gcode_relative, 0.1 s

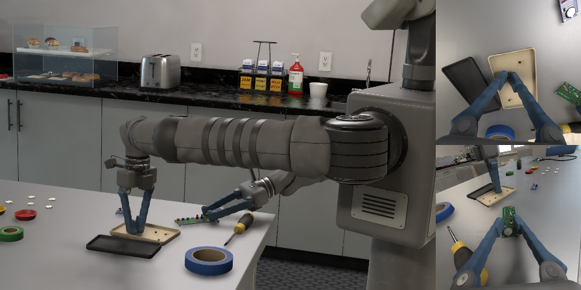R 596 -124 25, 47 82 -32, 87 -50 0, 24. L 676 95 19, 0 1 -100, -15 -99 -1, 6. Camera -397 1285 615, 56 -80 -22, -81 -58 5

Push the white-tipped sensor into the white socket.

T2 G91 G1 X-0.6 Y1.8 Z1.0 A0.0 B0.0 C0.0 S8.0
